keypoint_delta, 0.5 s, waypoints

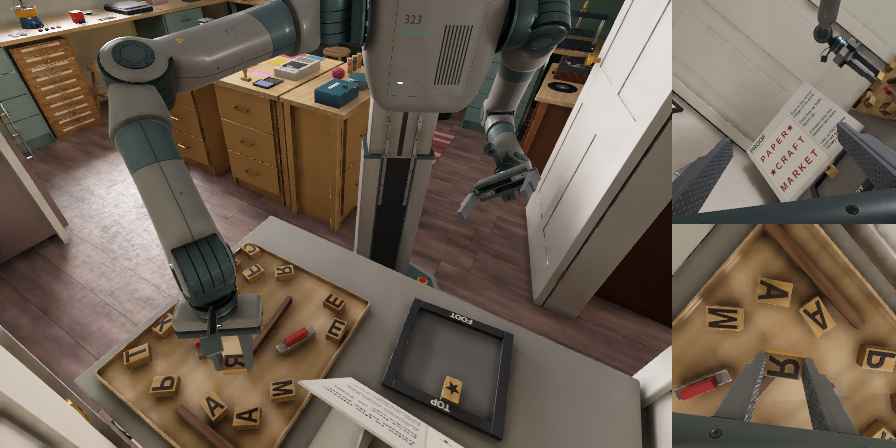R -176 623 322, -1 100 -1, -100 -1 -9, 44. L 351 471 607, -54 -15 -83, -67 67 32, 128. Base. Camera 1530, 1 66 75, 100 -2 0

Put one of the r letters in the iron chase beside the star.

R629477539489500515514501489 L500500500500500500501500500 B500500500
